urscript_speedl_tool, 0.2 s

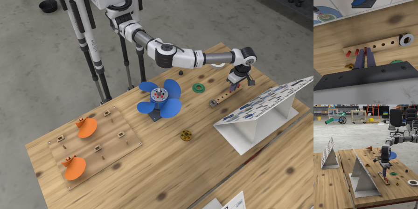R 396 893 727, 0 100 1, -83 0 -56, 9. Base. Camera 952, -1 82 57, 100 1 0

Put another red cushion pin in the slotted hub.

speedl(in_tool([-0.030, 0.074, -0.164, 0.01, 0.00, -0.24]), a=5)
rq_move(255)
set_base([0.000, 0.000, 0.00])
